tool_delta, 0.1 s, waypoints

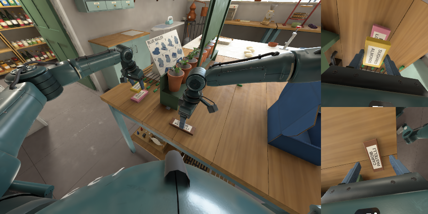R 119 398 307, 0 100 -1, -55 -1 -84, 83. L -135 377 542, 12 97 23, -89 0 46, 57. Base. Head 6 46. Camera 471, 0 72 70, 100 0 0

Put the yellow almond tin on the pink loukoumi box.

R494498505500499498500 L495505500501499506494 B500500500 E502500
